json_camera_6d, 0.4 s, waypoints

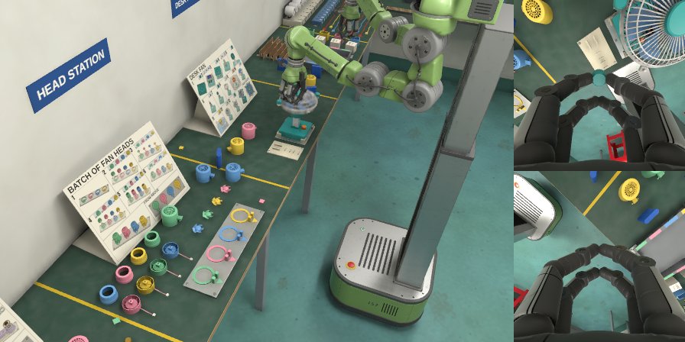R 422 -636 2182, -2 77 64, -39 -60 70, 0, tips 19 -6 146, 18 7 146, -18 6 146, -18 -7 146. L 139 -279 1809, -2 77 64, 81 -36 46, 13, tips 18 14 146, 18 -15 145, -18 -5 146, -18 4 146. Base. Camera 1197, 3 -77 -64
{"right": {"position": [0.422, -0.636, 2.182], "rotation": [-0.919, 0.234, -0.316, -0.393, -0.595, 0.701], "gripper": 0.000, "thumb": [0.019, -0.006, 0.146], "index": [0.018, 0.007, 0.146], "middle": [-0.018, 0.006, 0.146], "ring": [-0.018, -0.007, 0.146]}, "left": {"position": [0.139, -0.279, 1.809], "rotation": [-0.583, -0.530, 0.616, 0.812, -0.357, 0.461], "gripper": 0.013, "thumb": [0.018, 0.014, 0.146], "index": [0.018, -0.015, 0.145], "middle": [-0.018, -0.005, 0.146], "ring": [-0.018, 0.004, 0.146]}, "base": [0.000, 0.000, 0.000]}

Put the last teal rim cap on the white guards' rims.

{"right": {"position": [0.424, -0.636, 2.181], "rotation": [-0.919, 0.233, -0.317, -0.393, -0.597, 0.700], "gripper": 0.000, "thumb": [0.019, -0.004, 0.145], "index": [0.018, 0.004, 0.144], "middle": [-0.018, 0.003, 0.144], "ring": [-0.018, -0.003, 0.144]}, "left": {"position": [0.201, -0.280, 1.833], "rotation": [-0.465, -0.573, 0.675, 0.885, -0.279, 0.373], "gripper": 0.000, "thumb": [0.018, -0.006, 0.136], "index": [0.018, 0.014, 0.130], "middle": [-0.018, 0.025, 0.126], "ring": [-0.018, -0.027, 0.126]}, "base": [0.000, 0.000, 0.000]}
